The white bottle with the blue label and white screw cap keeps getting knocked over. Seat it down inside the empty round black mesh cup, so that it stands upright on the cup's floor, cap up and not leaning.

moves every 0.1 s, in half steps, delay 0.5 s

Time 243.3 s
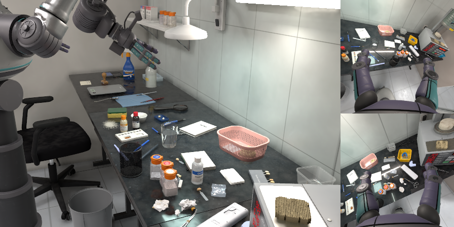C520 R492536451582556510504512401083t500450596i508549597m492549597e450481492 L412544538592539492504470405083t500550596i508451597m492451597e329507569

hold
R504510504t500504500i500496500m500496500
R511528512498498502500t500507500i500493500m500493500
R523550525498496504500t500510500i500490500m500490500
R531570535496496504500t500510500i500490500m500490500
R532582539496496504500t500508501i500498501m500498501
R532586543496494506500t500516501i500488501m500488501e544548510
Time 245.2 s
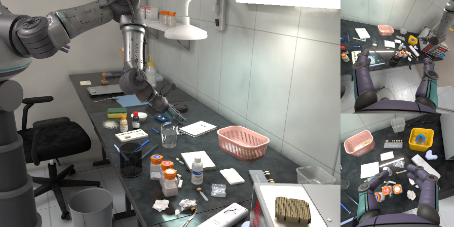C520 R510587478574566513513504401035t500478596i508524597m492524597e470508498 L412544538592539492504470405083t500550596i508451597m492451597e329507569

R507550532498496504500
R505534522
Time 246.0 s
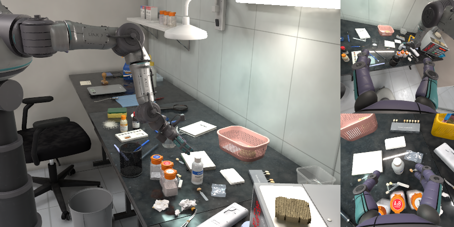C520 R515616496570570513519500402057t500466596i508534597m492534597e470534505 L412544538592539492504470405083t500550596i508451597m492451597e329507569

R520524501497500512500t500507500i500495500m500495500
R528532501497500514500t500510500i500492500m500492500
R530534503497500514500t500510500i500490500m500490500
R524528503497500512500i500495500m500495500
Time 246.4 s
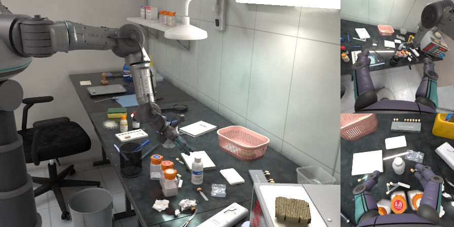C520 R515616496570570514519500402057t500466596i508534597m492534597e470535505 L412544538592539492504470405083t500550596i508451597m492451597e329507569

R518522503i500495500m500495500
R514516503t500504499i500496499m500496499
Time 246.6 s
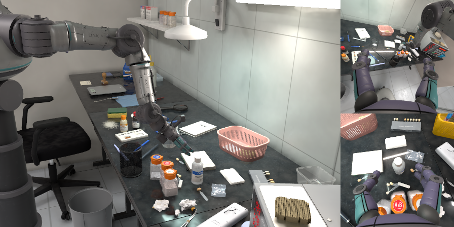C520 R516617496569572513519500402056t500466596i508534597m492534597e470535504 L412544538592539492504470405083t500550596i508451597m492451597e329507569

R510512500t500515495i500487497m500487497
R504508500t500500499i500498500m500498500
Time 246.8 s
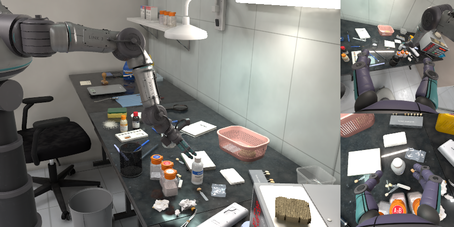C520 R519621496565575512519500402047t500472596i508530597m492530597e471538502 L412544538592539492504470405083t500550596i508451597m492451597e329507569

Rt500496501
hold
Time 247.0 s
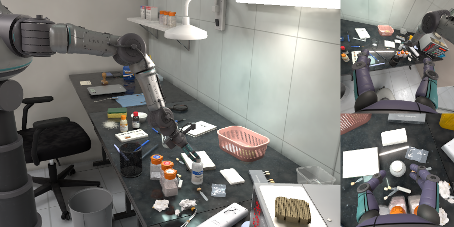C520 R522624497561578512519500402037t500477596i508525597m492525597e472541499 L412544538592539492504470405083t500550596i508451597m492451597e329507569

R500498500
Rt500501500i500498500m500498500
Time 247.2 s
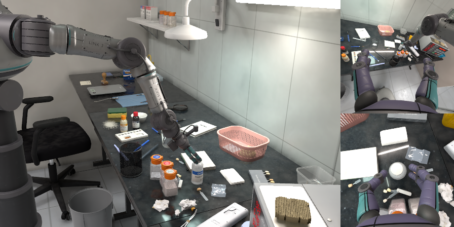C520 R523626497561579512519500402033t500478596i508523597m492523597e472543497 L412544538592539492504470405083t500550596i508451597m492451597e329507569

Rt500505500i500495500m500495500
hold
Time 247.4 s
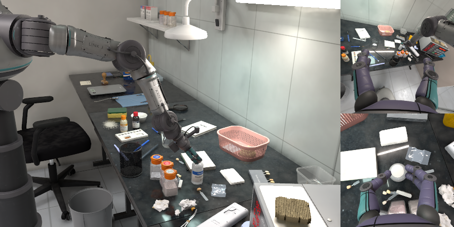C520 R524627497561579511519500402020t500486594i508517596m492517596e471545497 L412544538592539492504470405083t500550596i508451597m492451597e329507569

Rt500505500i500495500m500495500
Rt500505500i500495500m500495500
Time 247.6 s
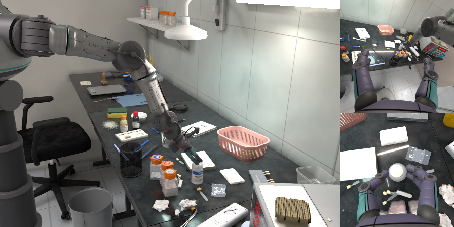C520 R524627497561579512519500402028t500480595i508520597m492520597e471545497 L412544538592539492504470405083t500550596i508451597m492451597e329507569

Rt500505500i500495500m500495500
Rt500503500i500495500m500495500
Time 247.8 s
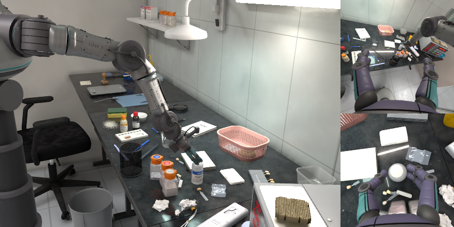C520 R524627497561579512519500402030t500479596i508520597m492520597e471545497 L412544538592539492504470405083t500550596i508451597m492451597e329507569

Rt500499500i500500499m500495500
Rt500504499i500497499m500498499
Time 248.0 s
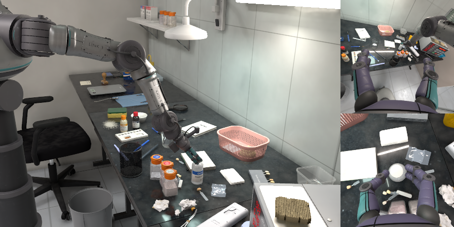C520 R524627497561579512519500402023t500482596i508517597m492517597e471545497 L412544538592539492504470405083t500550596i508451597m492451597e329507569

Rt500509497i500494498m500496498
R500496500t500511496m500496498
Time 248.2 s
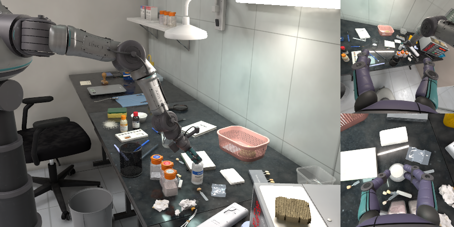C520 R524627497561579512519500402019t500485596i508515597m492515597e471545497 L412544538592539492504470405083t500550596i508451597m492451597e329507569

R500482500t500508497
R500462500500498500500
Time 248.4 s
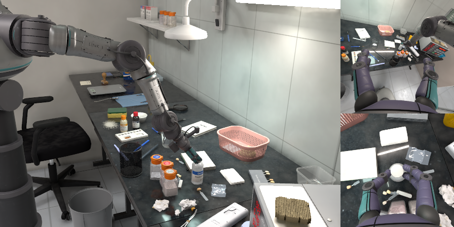C520 R524627497561579512519500402017t500485597i508514597m492513597e471545497 L412544538592539492504470405083t500550596i508451597m492451597e329507569

R500436500500494502500i500493498
R500416500500490502500e512410495
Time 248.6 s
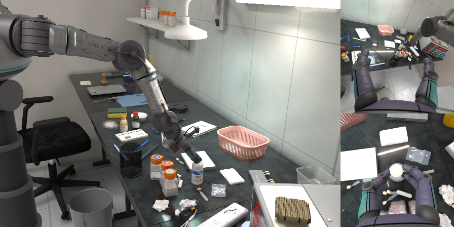C520 R524627497561579512519500402017t500484597i508514597m492511597e471545497 L412544538592539492504470405083t500550596i508451597m492451597e329507569

R496404502498486502500t500508497i500492497m500494498e504400490
R488400503498484504500t500509497e497394484
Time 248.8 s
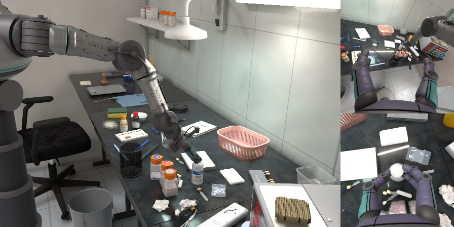C520 R524627497561579512519500402015t500486596i508514597m492512597e471544497 L412544538592539492504470405083t500550596i508451597m492451597e329507569

R466410511498482504500i500491497
R445424522500482504500
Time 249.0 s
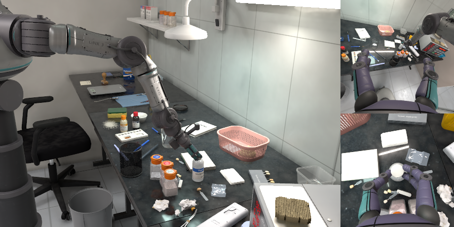C520 R524623497561579512519500402015t500487596i508514597m492512597e472540497 L412544538592539492504470405083t500550596i508451597m492451597e329507569

R425452531500482504500m500494498
R410480536498480504500
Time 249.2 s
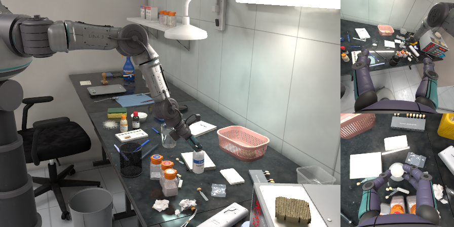C520 R524614497559579514523500403015t500487596i508514597m492512597e474531496 L412544538592539492504470405083t500550596i508451597m492451597e329507569

R406496538498480504500e463482559
R404502538498482504500
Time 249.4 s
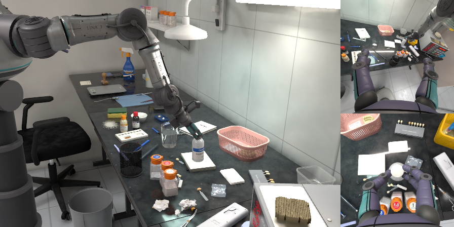C520 R523604497557580517529499404015t500487596i508513597m492512597e474519495 L412544538592539492504470405083t500550596i508451597m492451597e329507569

R408504534498482504500
R417504532500484504500
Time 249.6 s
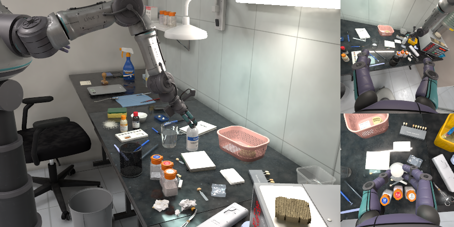C520 R517595500555581520535499406014t500487596i508513597m492512597e471510495 L412544538592539492504470405083t500550596i508451597m492451597e329507569

R429504527500488504500
R443502522500490504500
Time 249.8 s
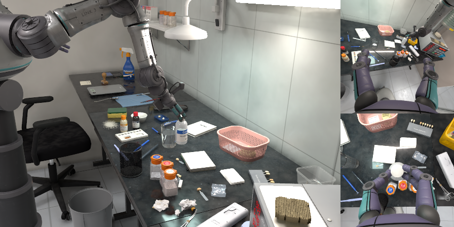C520 R508593503552582524542499409014t500487596i508513597m492512597e468505500 L412544538592539492504470405083t500550596i508451597m492451597e329507569

R459500516
R472500511
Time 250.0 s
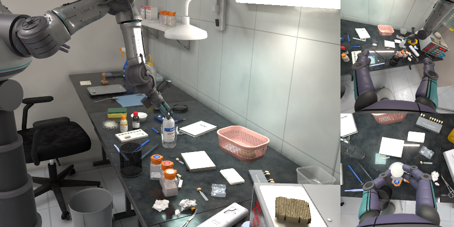C520 R497593508549583526548499412014t500487596i508513597m492511597e463504507 L412544538592539492504470405083t500550596i508451597m492451597e329507569

R486500505
hold
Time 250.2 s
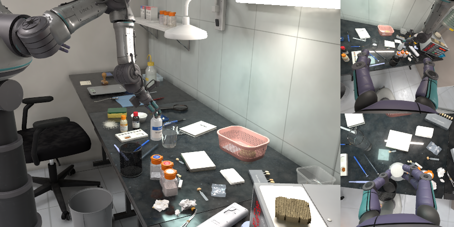C520 R488594511547583529554500416014t500487596i508513597m492511597e460504511 L412544538592539492504470405083t500550596i508451597m492451597e329507569

R500500500
hold
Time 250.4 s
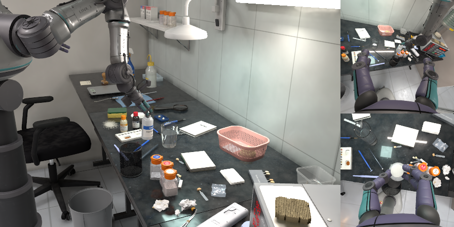C520 R482594514544584531557500418014t500487596i508513597m492511597e457504514 L412544538592539492504470405083t500550596i508451597m492451597e329507569

hold
hold
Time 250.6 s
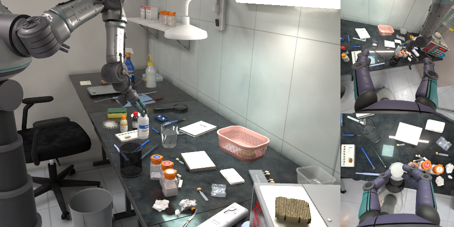C520 R479594515544584531557500418014t500487596i508513597m492511597e456504516 L412544538592539492504470405083t500550596i508451597m492451597e329507569

hold
R480506495500500498500e489512518
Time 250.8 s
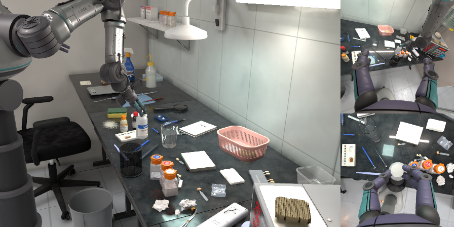C520 R478594515544584531557500418014t500487596i508513597m492511597e455504516 L412544538592539492504470405083t500550596i508451597m492451597e329507569

R458516492e485528529
R452536490502500498500e493556532
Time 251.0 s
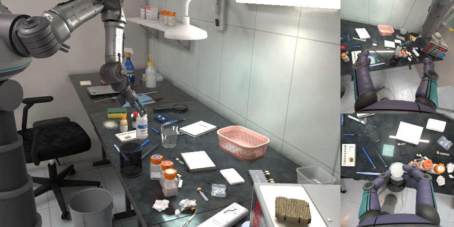C520 R478594515544584531557500418014t500487596i508513597m492511597e455504516 L412544538592539492504470405083t500550596i508451597m492451597e329507569

R460560490502500496500
R476578493
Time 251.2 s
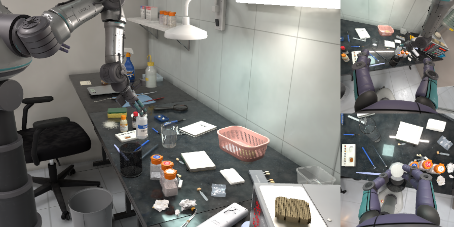C520 R478594515544584531557500418014t500487596i508513597m492511597e456504516 L412544538592539492504470405083t500550596i508451597m492451597e329507569

R492584498
R498580500
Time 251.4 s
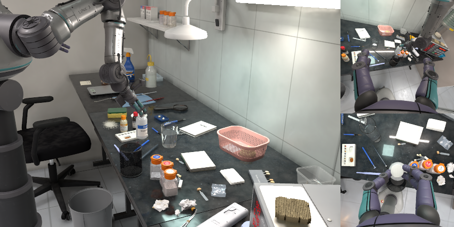C520 R477595515544584531557500418014t500487596i508513597m492511597e455505517 L412544538592539492504470405083t500550596i508451597m492451597e329507569

R500570500
R500554498
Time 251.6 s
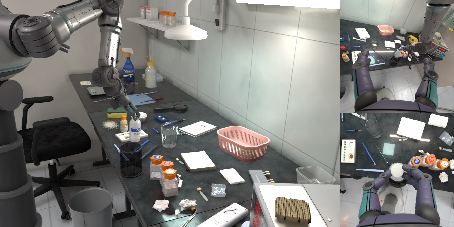C520 R471598514545584532557500418014t500487596i508513597m492511597e454511521 L412544538592538492504470405083t500550596i508451597m492451597e329507569

R500538498e494540498
R498526500e492526502
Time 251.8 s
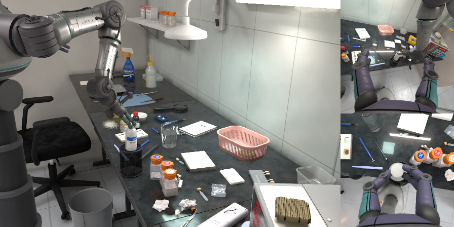C520 R469607513546583532557500418014t500487596i508513597m492511597e454521523 L412544538592539492504470405083t500550596i508451597m492451597e329507569

R498518500
R500510500
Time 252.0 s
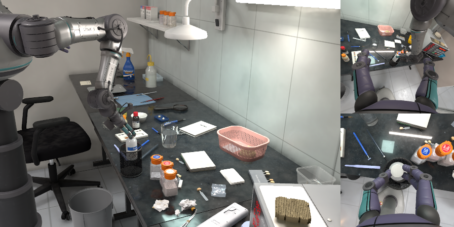C520 R468615513546583532557500418014t500487596i508513597m492511597e455530523 L412544538592539492504470405083t500550596i508451597m492451597e329507569

hold
hold
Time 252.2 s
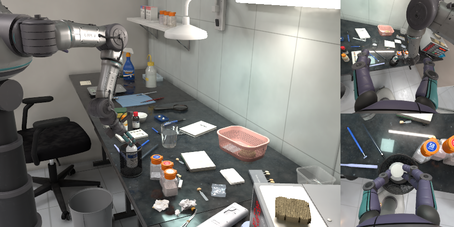C520 R468622513546583532557500418014t500487596i508513597m492511597e455536522 L412544538592539492504470405083t500550596i508451597m492451597e329507569

Rt500507497i500494498m500496498
Rt500502499i500498499m500498499
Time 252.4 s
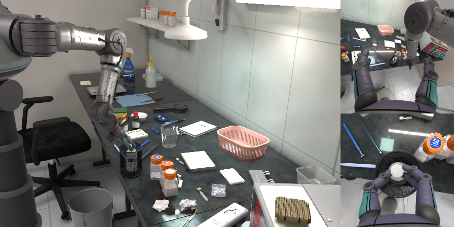C520 R468625513546583532557500418014t500487596i508513597m492511597e454539523 L412544538592539492504470405083t500550596i508451597m492451597e329507569

Rt500499500i500501500m500501500
hold
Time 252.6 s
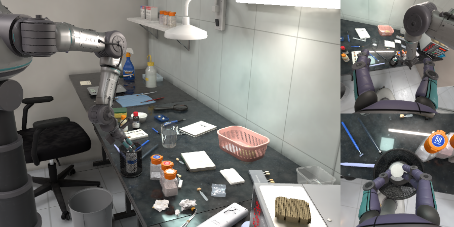C520 R468626513546583532557500418014t500487596i508513597m492511597e454540522 L412544538592539492504470405083t500550596i508451597m492451597e329507569

Rt500499500i500501500m500501500
Ri500501500m500501500
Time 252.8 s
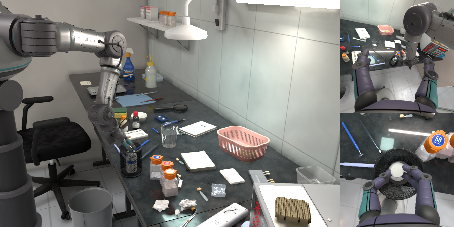C520 R468626513546583532557500418014t500487596i508513597m492511596e454540522 L412544538592538492504470405083t500550596i508451597m492451597e329507569

Rt500497500i500503500m500503500
R500500500t500497500i500503500m500504500
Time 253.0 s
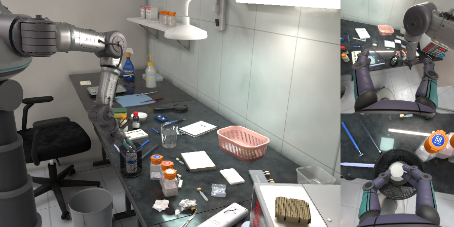C520 R468626513546583532557500418015t500486596i508513597m492511596e454540522 L412544538592538492504470405083t500550596i508451597m492451597e329507569

Rm500503500
hold
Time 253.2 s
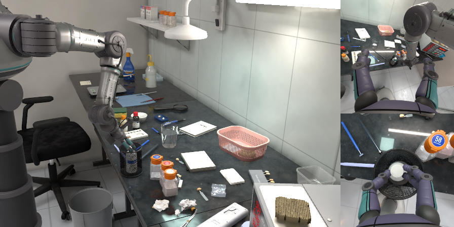C520 R468626513546583532557500418017t500485596i508514597m492512596e454540522 L412544538592539492504470405083t500550596i508451597m492451597e329507569

R500496500
R496480498
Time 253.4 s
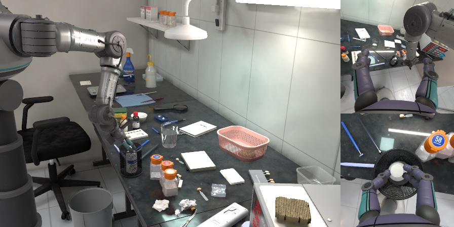C520 R468626513546583532557500418018t500484596i508515597m492513596e454540522 L412544538592539492504470405083t500550596i508451597m492451597e329507569

R494458496502500498500m500501500
R488434491506500492500m500501500
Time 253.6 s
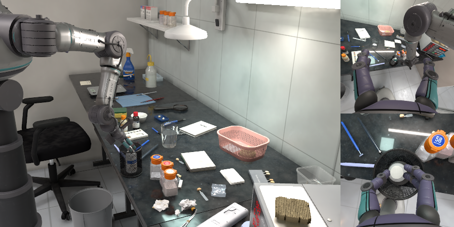C520 R468626513546583532557500418022t500483596i508517597m492515596e454540522 L412544538592539492504470405083t500550596i508451597m492451597e329507569

R483420487511500486500m500501500e493456512
R483422487511500484500
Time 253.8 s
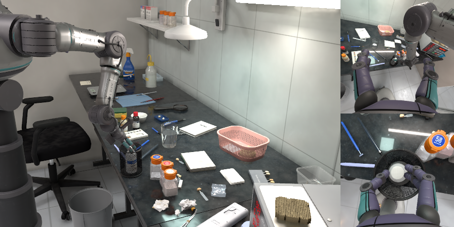C520 R468626513546583532557500418024t500482596i508518597m492516596e454540522 L412544538592539492504470405083t500550596i508451597m492451597e329507569

R484432489511500484500
R486452491509500486500
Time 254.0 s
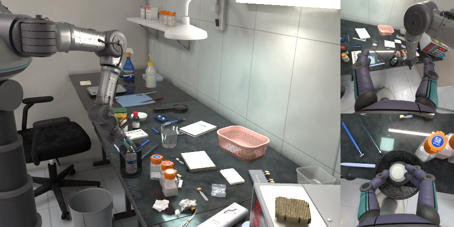C520 R468625513546583532557500418024t500481596i508518597m492516596e454539523 L412544538592539492504470405083t500550596i508451597m492451597e329507569

R490468494506500490500
R496484496
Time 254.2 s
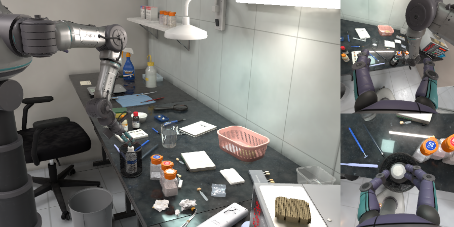C520 R468620513547582533557500418024t500481596i508518597m492517596e455534523 L412544538592539492504470405083t500550596i508451597m492451597e329507569

R500494498502500498500
hold
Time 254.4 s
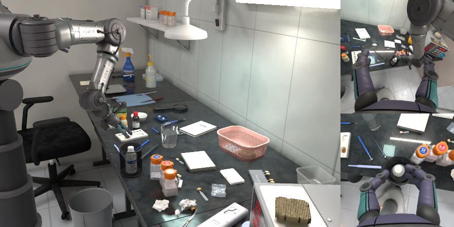C520 R465609511553577537557500418025t500481596i508518597m492517596e454530524 L412544538592538492504470405083t500550596i508451597m492451597e329507569

hold
hold
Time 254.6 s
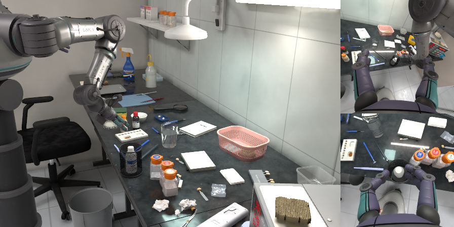C520 R464603510557573539557500418025t500481596i508518597m492517596e453529525 L412544538592539492504470405083t500550596i508451597m492451597e329507569

hold
hold
